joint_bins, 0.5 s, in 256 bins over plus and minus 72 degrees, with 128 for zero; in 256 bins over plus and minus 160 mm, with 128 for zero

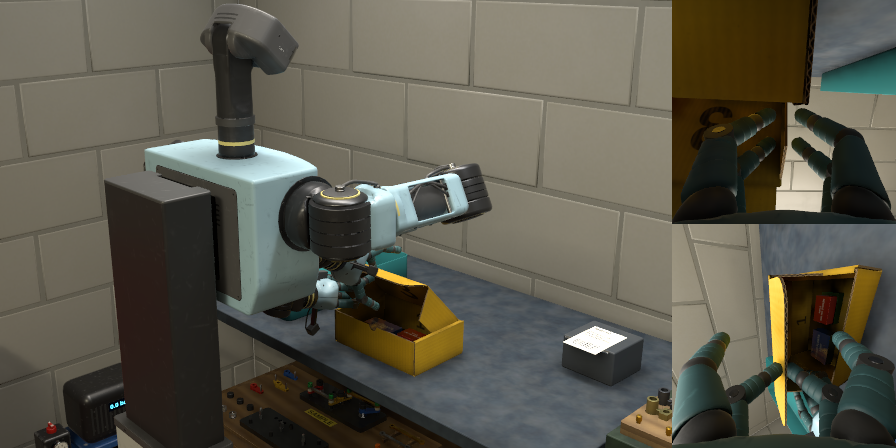R joints 92 6 -117 128 27 -105 -53, 397 12 1050, 85 2 -52, -52 -1 -85, 107, tips 19 -65 131, 19 59 131, -19 7 128, -19 -9 128. L joints 24 48 -83 121 -51 -77 13, 451 147 965, 98 3 -21, -4 100 -4, 19, tips 18 19 131, 19 -16 130, -19 -17 131, -19 17 130. Torso joints 800. Base. Camera -736 -1130 1669, 63 71 -30, 74 -67 -1

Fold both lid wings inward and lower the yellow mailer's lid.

125 125 125 127 126 126 131 244 128 128 128 128 128 128 128 128 128 128 128 128 119 131 133 140 138 100 112 50 128 128 128 128 128 128 128 128 128 128 128 128 128 128 128 128
